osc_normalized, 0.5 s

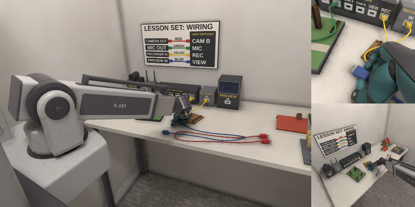R 664 -17 -3, -2 43 -90, 100 5 0, 8, tips 17 28 104, 18 67 105, 6 36 87, -9 31 78, -18 32 70. Base. Camera -205 -535 596, 73 53 -43, 56 -83 -8

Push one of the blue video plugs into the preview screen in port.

[0.000, 0.000, 0.000, 0.000, 0.000, 0.000, 0.97, 0.001, 0.032, 0.000, 0.009, -0.033, -0.001, 0.000, 0.000, 0.000, 0.000, 0.000, 0.000, 0.000, 0.000, 0.000, 0.000, 0.000, 0.000]
